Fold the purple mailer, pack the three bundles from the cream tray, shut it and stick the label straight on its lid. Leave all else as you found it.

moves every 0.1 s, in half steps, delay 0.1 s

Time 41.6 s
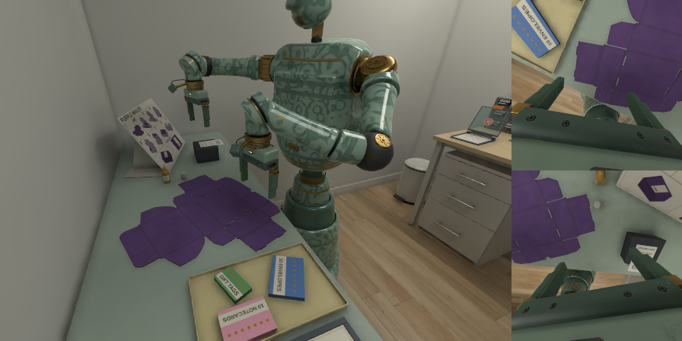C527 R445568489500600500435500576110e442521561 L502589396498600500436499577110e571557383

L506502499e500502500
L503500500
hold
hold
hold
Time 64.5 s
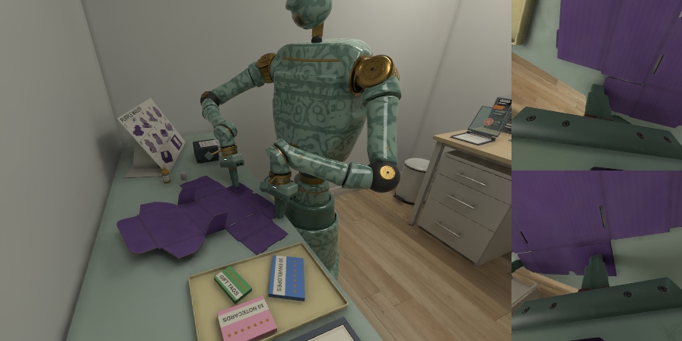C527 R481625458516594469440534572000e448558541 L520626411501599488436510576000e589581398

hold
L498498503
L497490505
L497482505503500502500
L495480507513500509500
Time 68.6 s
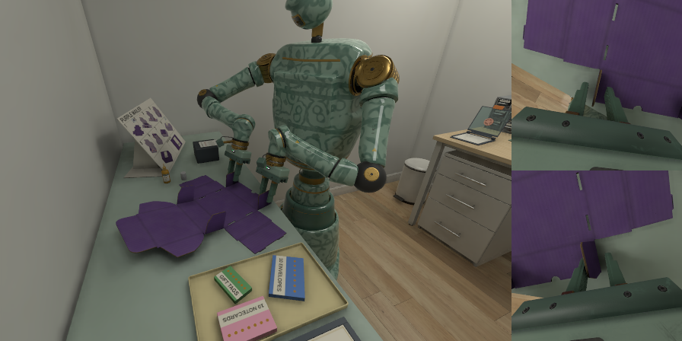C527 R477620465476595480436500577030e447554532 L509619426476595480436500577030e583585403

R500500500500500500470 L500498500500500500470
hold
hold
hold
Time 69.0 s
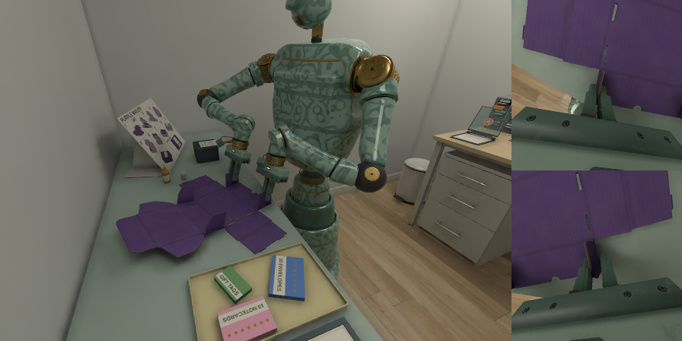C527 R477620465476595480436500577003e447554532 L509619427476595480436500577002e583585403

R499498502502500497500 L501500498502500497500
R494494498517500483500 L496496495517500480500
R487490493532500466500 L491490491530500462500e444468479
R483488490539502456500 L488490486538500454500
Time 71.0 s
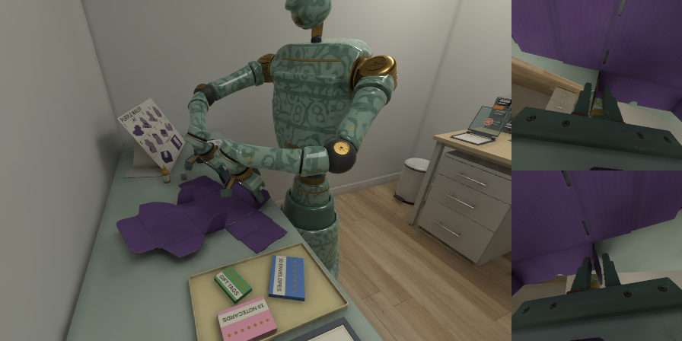C527 R471616460530592526436499577020e447545515 L503615422531592525436500577020e558566396

R507438505473500527500 L504438505476500530500
R502440504483496517500 L502440501486504520500
R488460496489476512500 L495460489491524513500e500486490
R475482490491454509500 L486480478493546510500e498506506
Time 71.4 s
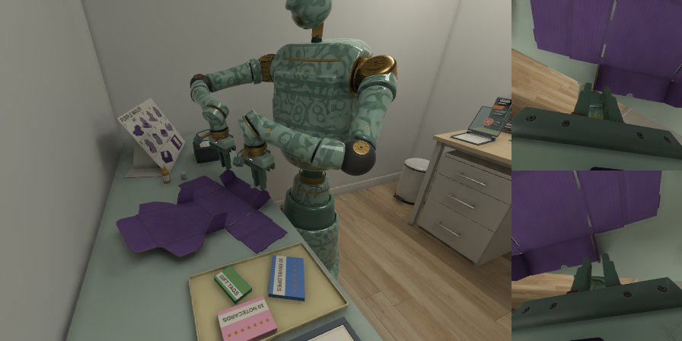C527 R472603461508599506435501576020e442537524 L505602423508599507437499577020e565562389

R469490488493444507500 L483490473495556511500e500516510
R471490489491448506500 L484492474495552511500e504510505
R485494494494468505500 L492494484497532505500e503502500
R496498499 L499498494499510502500e500498500
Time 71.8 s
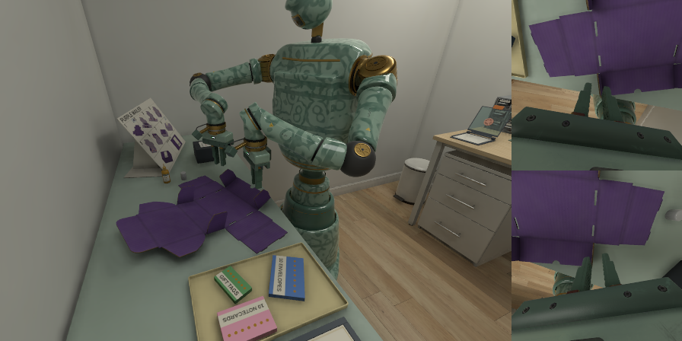C527 R466600459501600501412501547020e442537526 L501599417500600501470500595020e566564390

L500500500
R500500500500500500500
hold
hold
R496502485497474500540 L500500514497528500540
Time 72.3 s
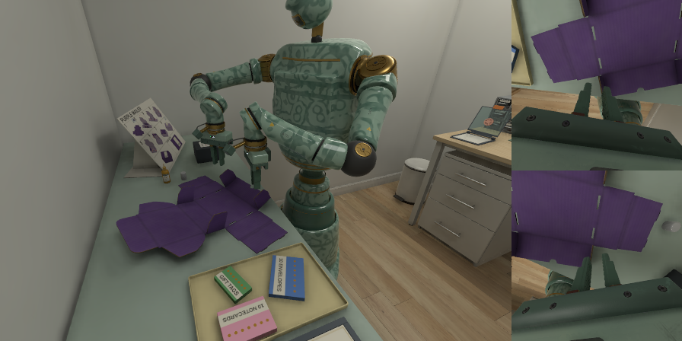C527 R466600459500600500410500543020e442537527 L501599417500600500474500597020e566564390

R491506469496448499540e508524486 L499502529497556500540e489500505
R488506465496440499540e509528484 L501502533497564500540
R490506466494438498521 L499502532497566500540e490502507
R490506466493438500500 L498504533499566502540e490500507
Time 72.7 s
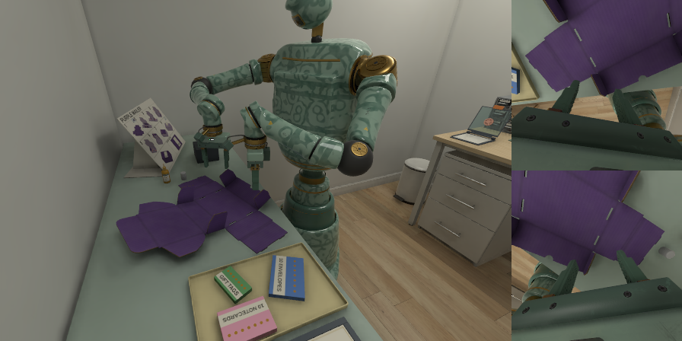C527 R464601453501600497401501512069e443541524 L501599421499600498507502600069e564565391

R490506466493440500500 L498504533499564502512e491508513
R490510466494440501500 L499508536497564500500e488512516
R490516466494440501500 L495518538497562500500e487514518
R492534467493442500500 L486542540499548502500
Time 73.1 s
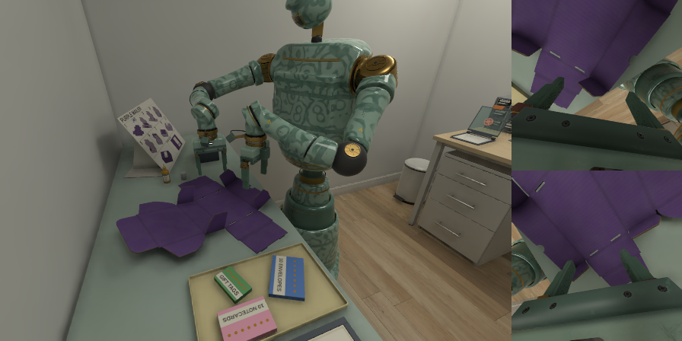C527 R461603445504600494406501466080e446545520 L500601429497600497555504583110e561566394

R493556473493450500500 L479568539499532502500
R496578485497472500500 L484588523499516502500
R499590494 L494594505
R500578500499500502500 L500560497499500502500
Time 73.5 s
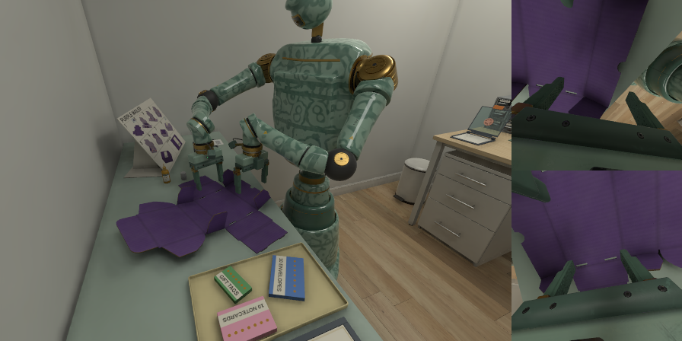C527 R459615440507599492424500435080e451554515 L496615436496600497576505565110e561576404

R502556501 L500520497
R500530503
R502514501
L501500498
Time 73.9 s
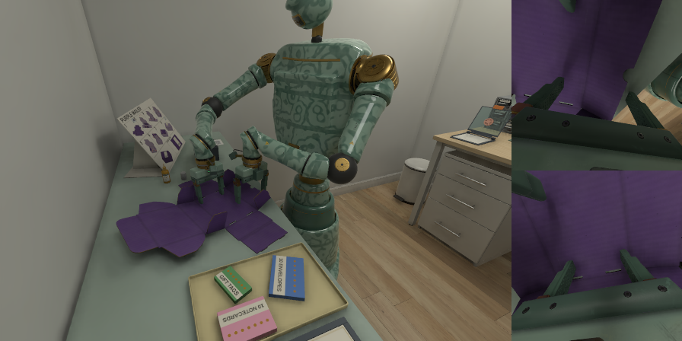C527 R459626439507599492424500435080e454560515 L496623436496600496576506565110e563580408

Le502504504
hold
hold
hold
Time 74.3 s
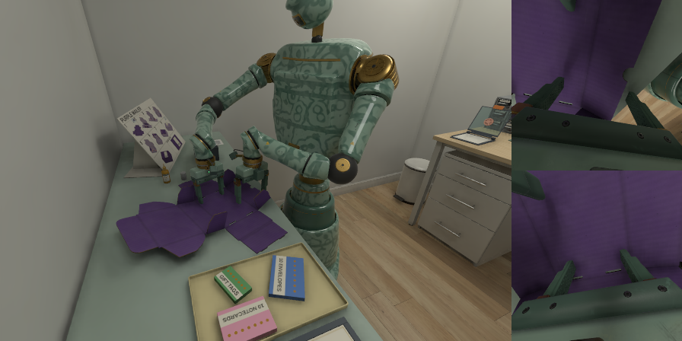C527 R459626439506599492424500435080e454560515 L496623436495600496576506565110e564581408

hold
L498500499
L497500498
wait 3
L490498490503500495500
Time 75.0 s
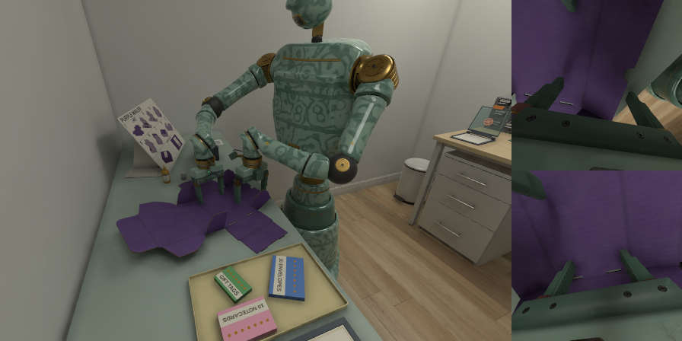C527 R459626439506599492424500435080e454560515 L496623436495600496576506565110e564581408

L478494482509500491500
L478486482
L485478487501500498500
L482474484
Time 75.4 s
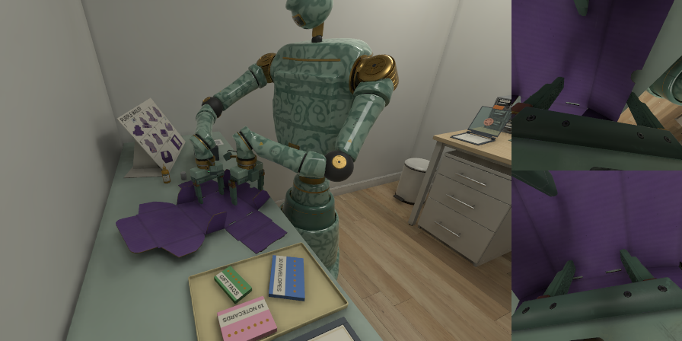C527 R459626439506599492424500435080e454560515 L493620433500600500576500565110e560578408

L478474482
L476476478
R503514502 L473482476
L471494475
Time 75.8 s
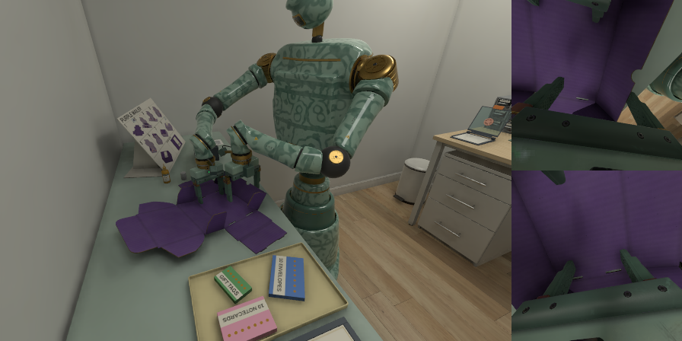C527 R459626439506599492424500435080e454560515 L489615430501600501576499565110e556574406

L471508475
L474522474
L478532479
L488542486500500500500e499516522
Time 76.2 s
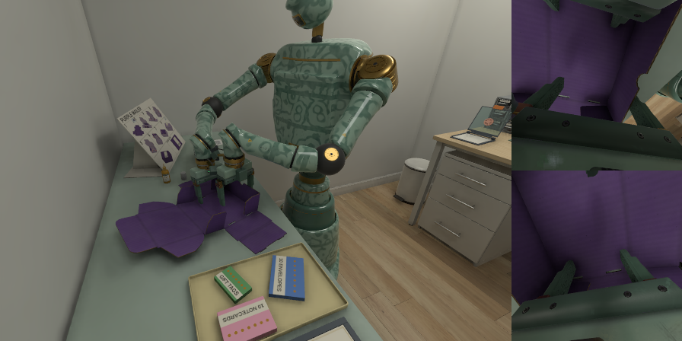C527 R459626439506599492424500435080e454560515 L483617425501600501576499565110e553572407

L493546493
L497540498500498500500
L497532498
L498518496499500502500
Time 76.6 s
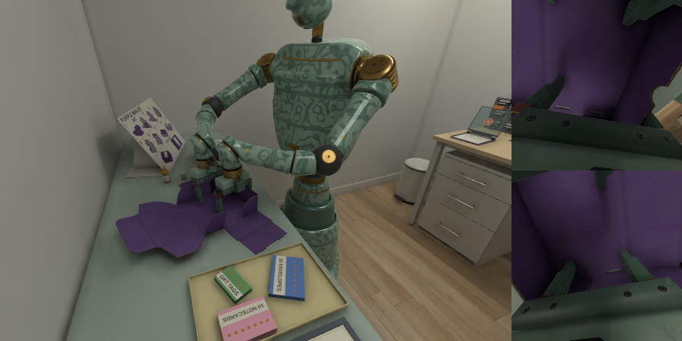C527 R459626439506599492424500435080e454560515 L482625424501600501575498566109e553575411

hold
L500512497
hold
R503508502
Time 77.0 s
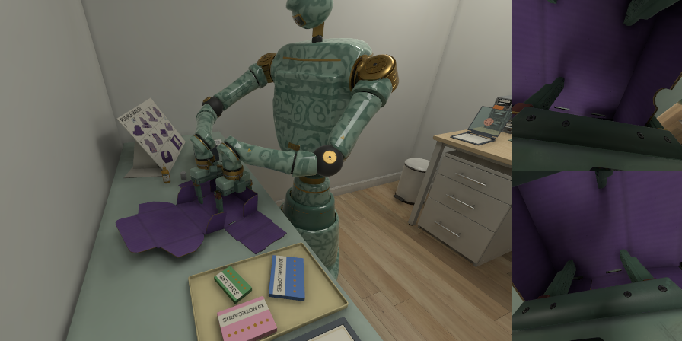C527 R459626439506599492424500435079e454560515 L482626424499600500576501566109e553576411

R503474502
R502434501
R491410496499500502497
R479414492502500501500
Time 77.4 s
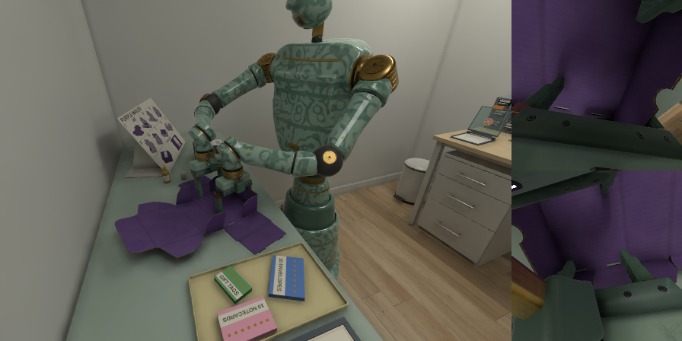C527 R459617440506599492424499435079e452556515 L482626424499600500576501565110e553576411

R453436483505500503500
R427464475508500506500
R418492471510500507500
R423516474509500509500
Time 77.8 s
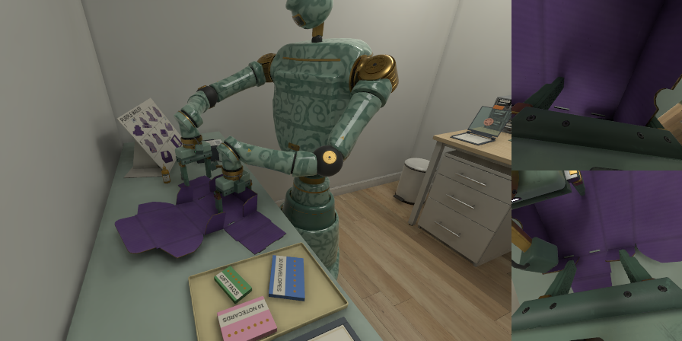C527 R447605436503600496424500435077e450548511 L482626424499600500576501565110e553576411

R450548484505500506500
R479572492
R494552498
R498518499
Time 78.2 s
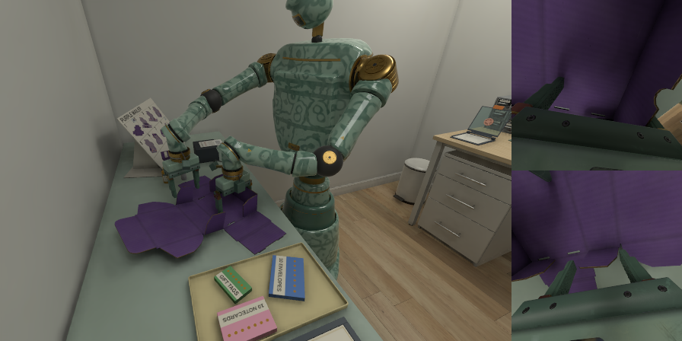C527 R439616433501600500424501435077e455550502 L482626424499600500576501565110e554576411

hold
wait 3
R498502499
hold
R498502499
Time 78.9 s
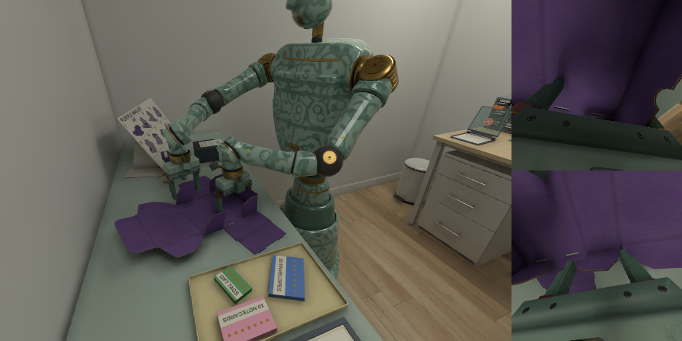C527 R438617433500600499424499435077e456551502 L482626424499600500576501565110e554576411

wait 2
R505500503
R511498508
R515490513
R518484516
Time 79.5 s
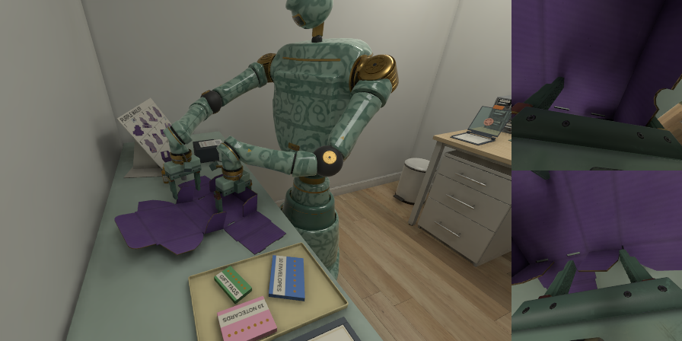C527 R439617433499600499424499435078e455551504 L482626423499600500576501565110e554576411

R522482518
R525482520
R529484525
R530488527
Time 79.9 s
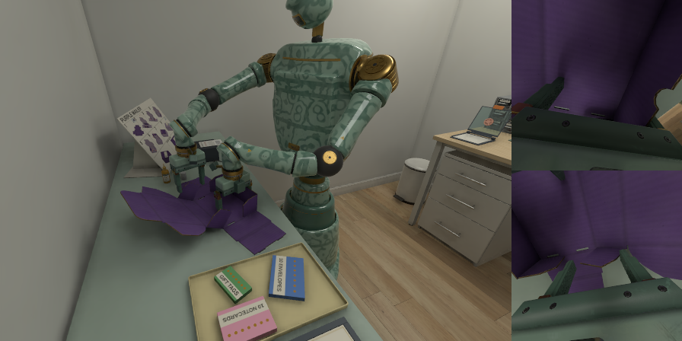C527 R443611437498600498424498435078e452550509 L482626423499600500576501565110e554576411

R533494529
R535498527
R533502529
R532506528
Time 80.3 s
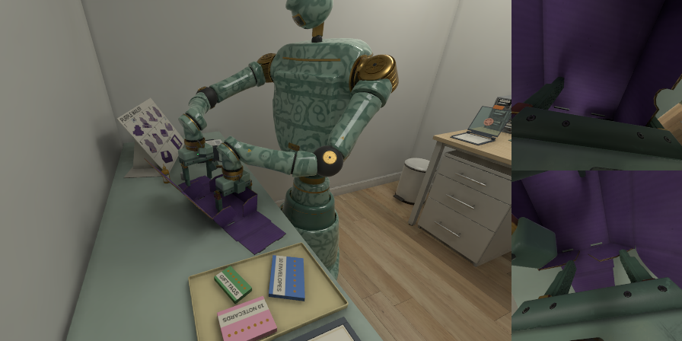C527 R450609442498600498424498435077e449549515 L482626423499600500576501565110e554576411

R529510525
R525512523
R520516520
R513518517504500498503
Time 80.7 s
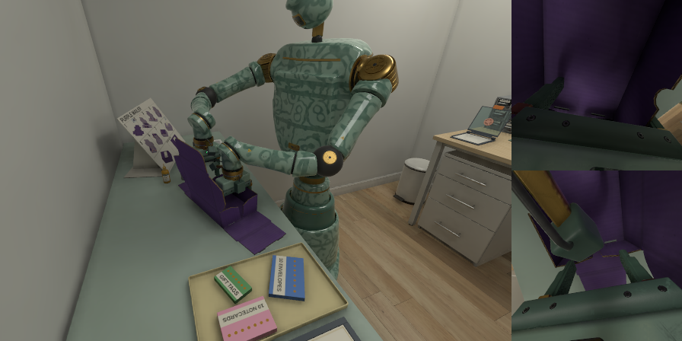C527 R456610448499600498424498435076e448550520 L482626423499600500576501565110e554576411

R508520513504500498503
R506520509
hold
hold
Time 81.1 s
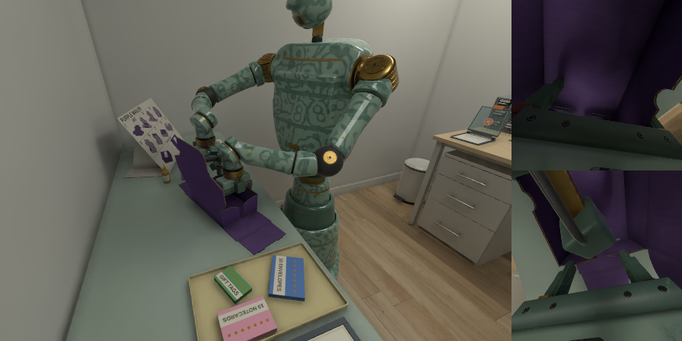C527 R457610449499600499424498435078e447550521 L482626424498600500576501565110e554576411

hold
hold
R505520506501500498485 L510500507501498496500
L516486512
L512450511502500497500
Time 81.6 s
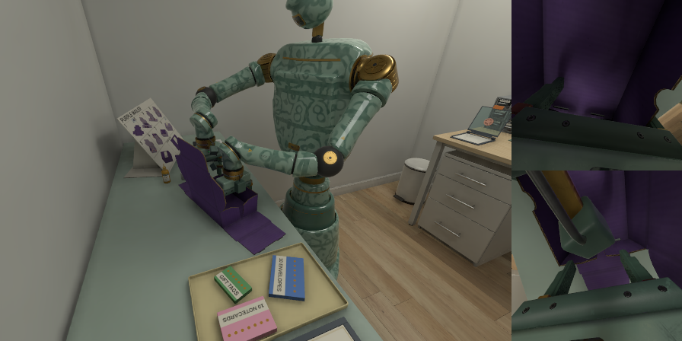C527 R457610449500600499424499435079e447550521 L482626424499600499576502565110e554576411

L505416506
L504406505
L502410504
L502444501
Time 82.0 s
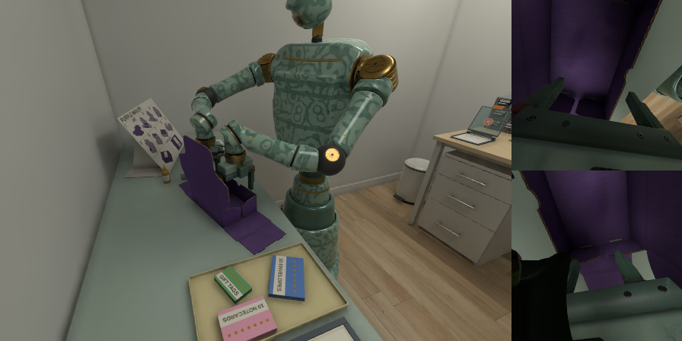C527 R457610449500600499424500435062e447550521 L485611426499600500576501565110e553571406

hold
L500498500500500500500
hold
hold
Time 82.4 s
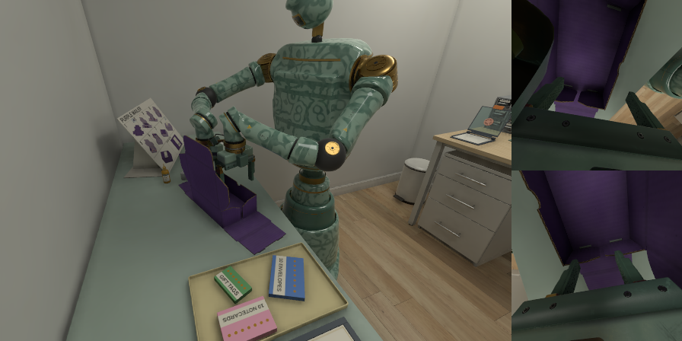C527 R457610449500600499424500435062e447550521 L485604426500600500576501565110e552567403

L524498463500470500460
L548498426500442500460
L557498413500432500460e567494445
L558498416501432498460e568494453
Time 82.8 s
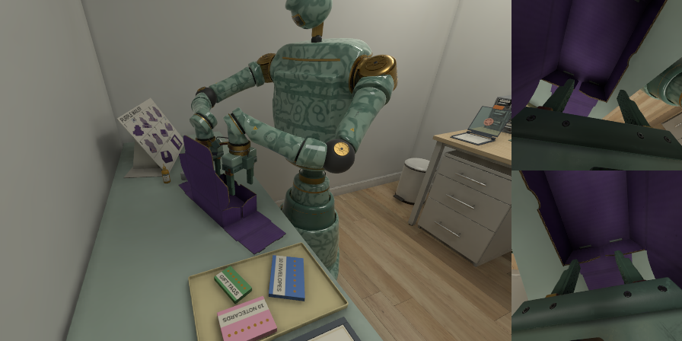C527 R457610449500600499424500435062e447550521 L490604418499600499560501580070e558566397

L554504421500432500460
L549510425497432500470
L545520431494434501500
L541526436492434504500
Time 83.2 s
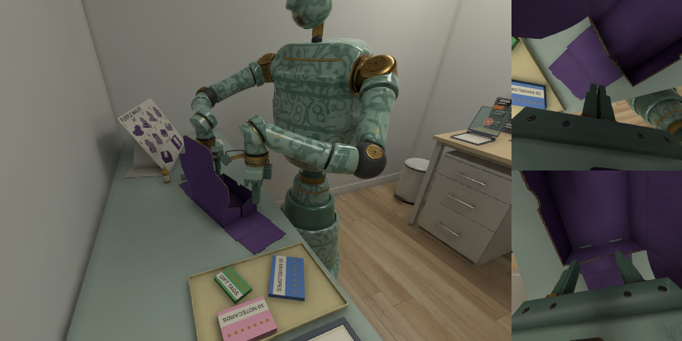C527 R457610449500600499424500435062e447550521 L502604400499600499511501599000e573565387

L540528440490434503500e552510493
L540530440490434503500
L539532439490434503500
L537528445492440504500
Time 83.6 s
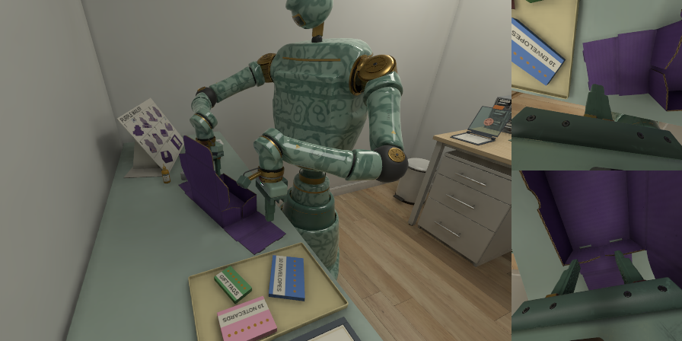C527 R457610449500600499424500435062e447550521 L511611386498600492460506591000e584566385

L522516469495464504500
L507504490497488500500
hold
hold
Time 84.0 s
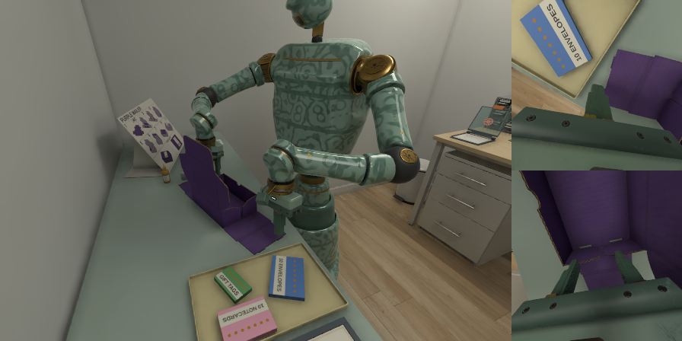C527 R457610449500600499424500435062e447550521 L516614379499599488435508575000e589566384

L496528502497502498500
L496554502493504495500
L497554505
L498542503
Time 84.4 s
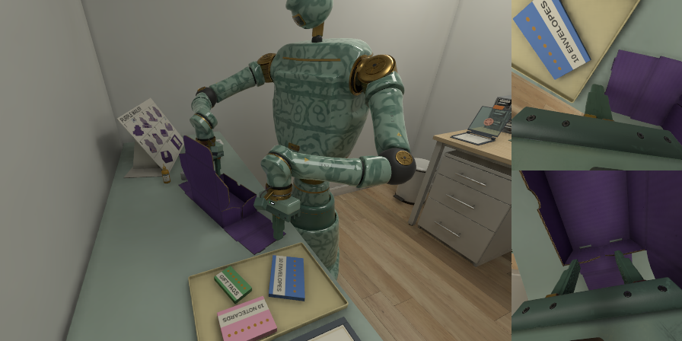C527 R458610449500600499424500435062e447550521 L516620379501599485436512576000e588568386

L498522503
L497506505
L491500509
L488498513
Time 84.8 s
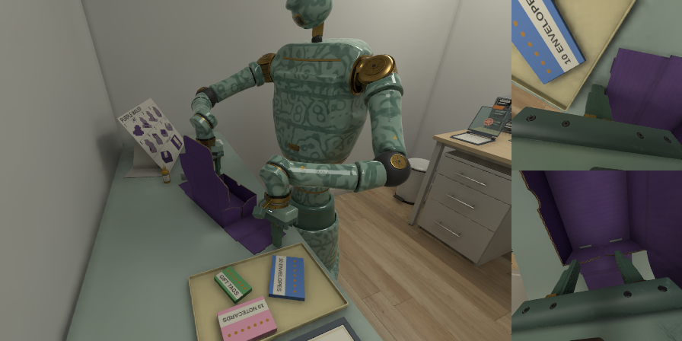C527 R458610449500600499424500435062e447550521 L515626379501599485436512576000e587571388

L490498510
hold
hold
L497490505
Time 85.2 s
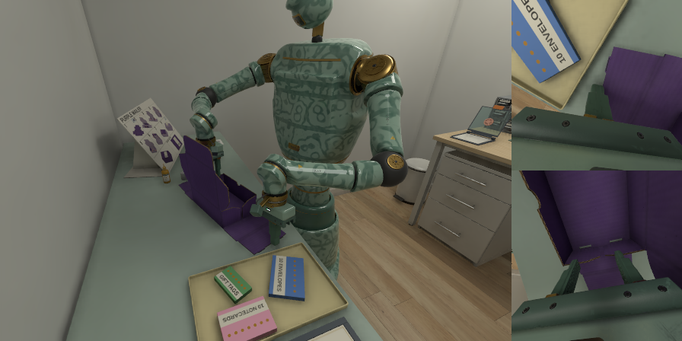C527 R458610449500600499424500435062e447550521 L514626381501599484436513576000e586571389

L497480505
L494472508
L490468510
L486466517508500506500
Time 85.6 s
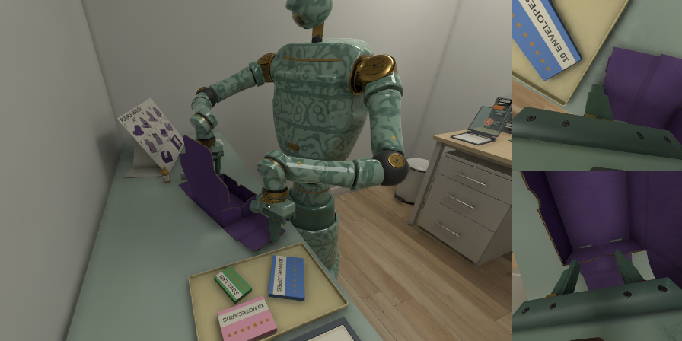C527 R458610449500600499424500435062e447550521 L514622381501599484436513576000e585570387

L481464523515500510500
L476466530522502518500e508502499
L472472532527500524500
L474488533528500523500
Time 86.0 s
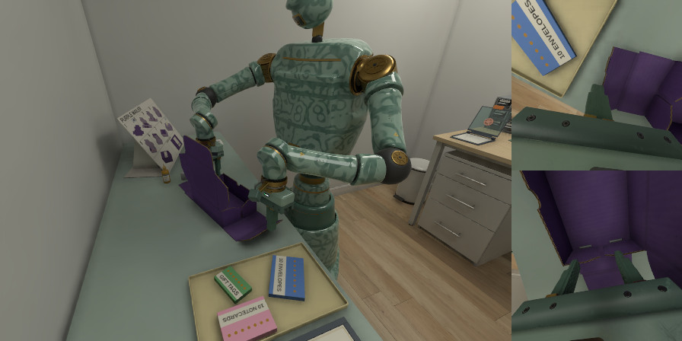C527 R458610449500600499424500435062e447550521 L511614385494600493436501577000e586568386

L475500531525500520500
L473510535520500517500
L468520538515500510500
R500514503 L466522537508500506500
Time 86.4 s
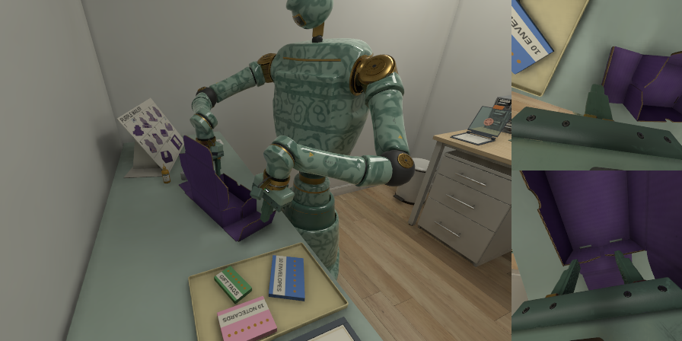C527 R458610449500600499424500435062e447550521 L506612391479597510438478575000e589570387

L470516535
L475518531
L483520520498500499500
L505522496490500490500
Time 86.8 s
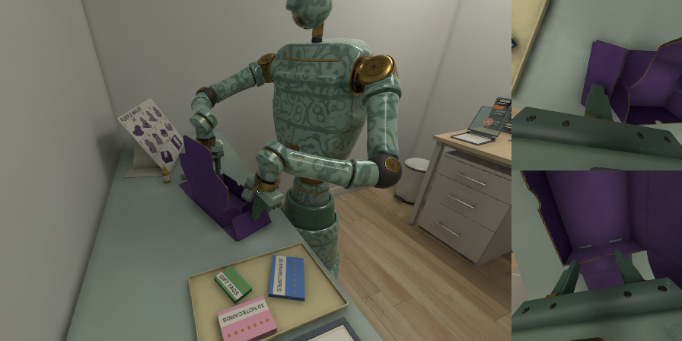C527 R458610449500600499424500435062e447550521 L499616398476596514438474574000e584574391

L524524473480500483500
L530528465475500480500
L528532468475500477500
L516528482480500480500
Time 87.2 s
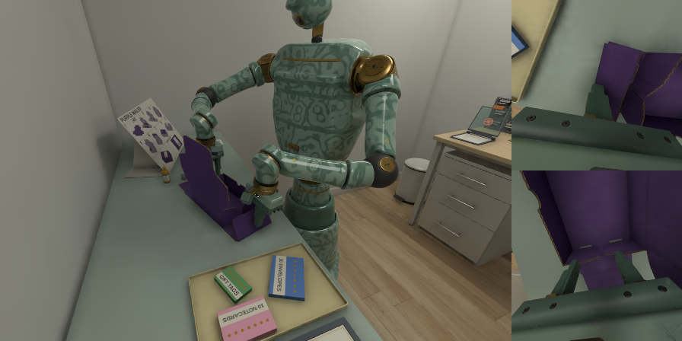C527 R458610449500600499424500435062e447550521 L502621395487599501436490576000e582574391

L503518492485500487500
L498510499490500493500
L498502503
L494498508
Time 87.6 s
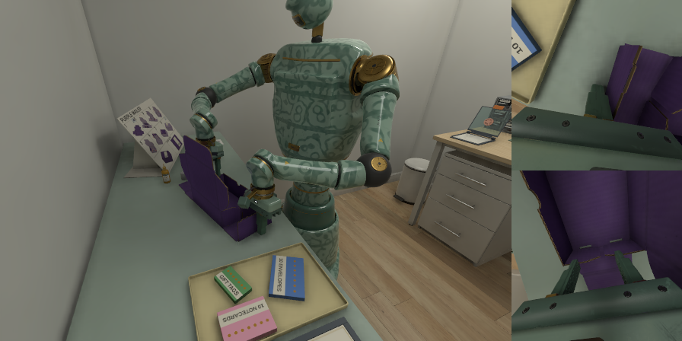C527 R458610449500600499424500435062e447550521 L504626392497599489436507576000e578574392

L489498512
hold
hold
hold
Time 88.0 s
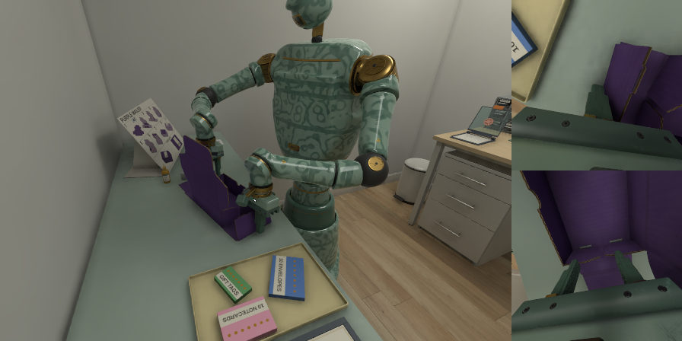C527 R458610449500600499424500435062e447550521 L503626393498599489436507576000e577574393

L498490503
L498480503e498498499
L495472504505500503500e501498498
L493468507510500507500e505494493
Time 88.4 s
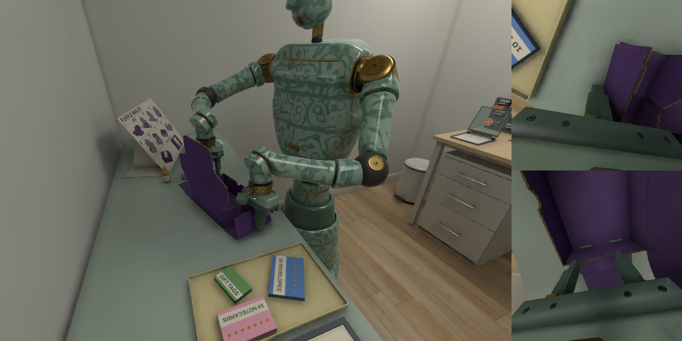C527 R457610449500600499424500435062e447550521 L503624394498599489436507576000e577573393

L489468512515500513500
L486466517522500521500
L482466522527500524500
L476468527530500524500
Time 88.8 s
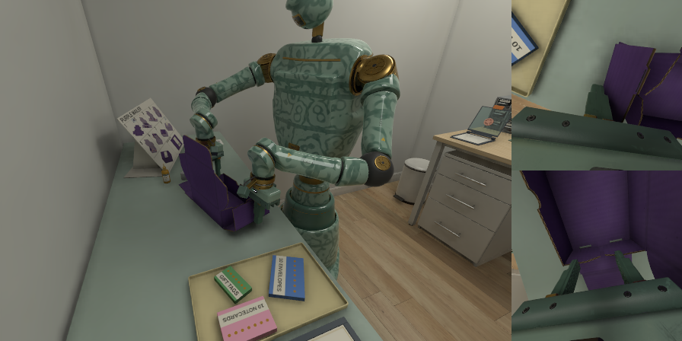C527 R457610450500600500424500435063e447550521 L501617396488599500436492577000e580573391

L472474532530500524500
L470480535527500524500
L469486537522500518500
L471490533513500512500
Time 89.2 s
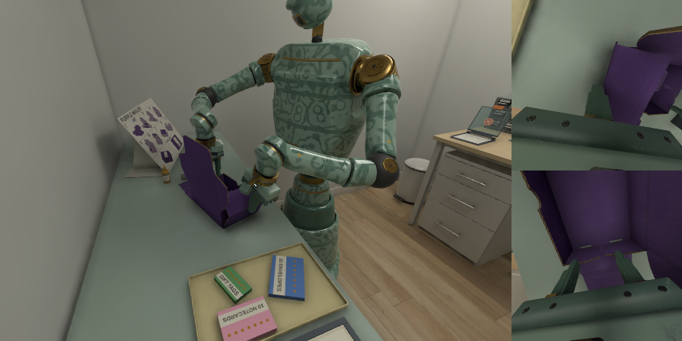C527 R458610449500600499424500435062e447550521 L496610402471593521440465572000e583574392

L491490509512500511500
L514490480515500513500
L527500463513500512500
L531512453511500508500e539506501
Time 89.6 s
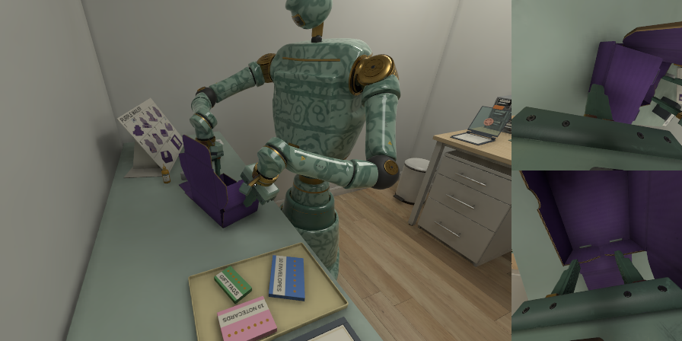C527 R457610450500600499424500435062e447550521 L494608404462587531444451568000e586576393

L529516452510500507500
L527514455508498506500
L518498471
L506482492502500501500
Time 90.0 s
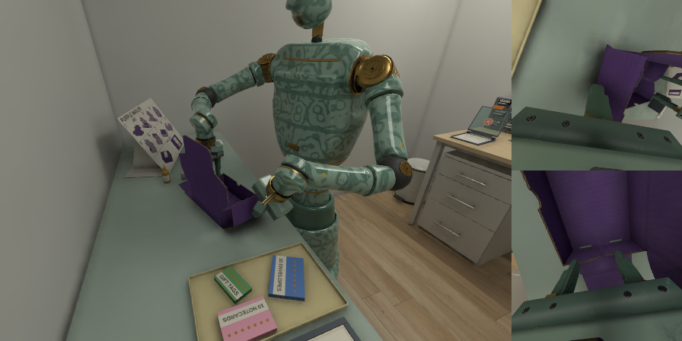C527 R458610449500600499424500435062e447550521 L501611394457582538447443563000e594577392

L500484500
hold
hold
hold
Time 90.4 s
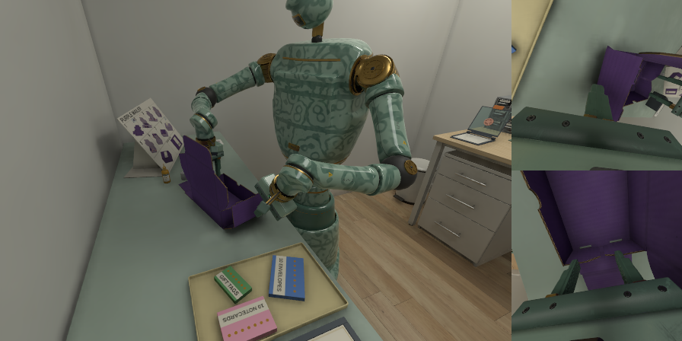C527 R458610449500600499424500435062e447550521 L502608393457581538448442563000e595575391

L498500499500500500540
L498500499500500500540
L500500500500500500540
hold
hold
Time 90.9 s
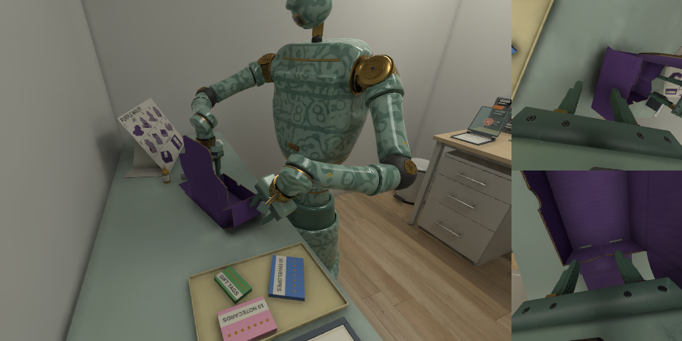C527 R458610449500600499424500435062e447550521 L502608393457581538448442563049e595575391

hold
L487500511
L469500529500502500500
L462506539503502502500
